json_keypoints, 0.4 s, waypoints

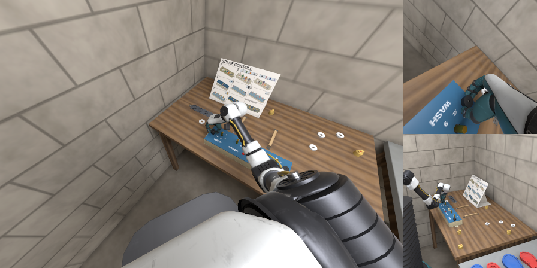R 491 -316 72, 0 -1 -100, 73 68 -1, 25, tips 16 26 125, 24 66 126, 6 66 126, -9 40 65, -21 39 59. Base. Head -25 52. Camera 60 -37 704, 55 -26 -79, -42 -91 0
{"arm": {"points": [490.9, -314.9, 192.1, 474.7, -331.6, 72.2, 507.8, -301.0, 72.0], "thumb": [15.6, 25.7, 124.8], "index": [23.6, 65.8, 125.9], "middle": [6.3, 65.7, 125.7], "ring": [-9.4, 40.4, 65.4], "little": [-21.3, 39.0, 59.2]}, "base": [0.0, 0.0, 0.000], "head": [-0.438, 0.909]}

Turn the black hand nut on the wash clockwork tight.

{"arm": {"points": [491.9, -315.6, 192.4, 482.3, -325.7, 72.4, 502.1, -307.0, 72.4], "thumb": [15.8, 44.5, 119.1], "index": [22.8, 57.1, 122.7], "middle": [6.3, 57.7, 122.1], "ring": [-10.4, 40.4, 62.5], "little": [-20.3, 38.9, 56.2]}, "head": [-0.435, 0.908]}
